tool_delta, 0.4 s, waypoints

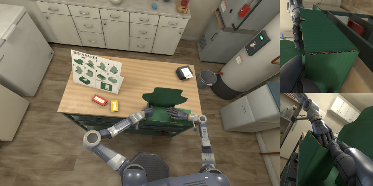R 365 1080 320, -64 77 4, -72 -62 30, 28, tips 50 105 74, 27 143 97, 4 154 102, -17 145 97, -40 123 85. L 160 1060 380, 5 71 70, -100 1 6, 13, tips 14 -34 123, 20 -62 123, 4 -62 125, -12 -62 122, -27 -64 109. Base. Camera 1972, 8 89 45, 100 -9 0

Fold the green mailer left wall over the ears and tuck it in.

R498493510502505505500t501499501i500500500m500500500r500500500l498491508 L506503508500499500502t501498500i501495502m500500500r500500500l500501500 B500500500
